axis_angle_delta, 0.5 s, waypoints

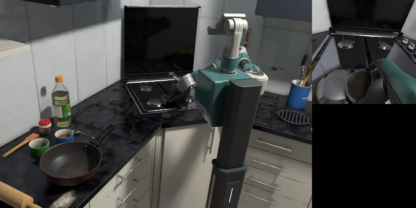R 573 63 947, 19 45 -87, 92 -38 0, 56, tips 15 -2 125, 15 94 125, 6 45 63, -10 42 56, -22 42 51. Base. Camera -1022 697 1751, 85 -29 -45, -30 -95 6

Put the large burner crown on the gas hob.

position: 0.4 1.6 0.0; rotation: 0.54 -0.16 -0.83 0.2; gripper: 4.1; thumb: 0.1 1.4 0.1; index: 0.0 -1.6 0.1; middle: 0.0 0.0 0.0; ring: 0.0 0.0 0.0; little: 0.0 0.0 0.0
base: 0.0 0.0 0.0
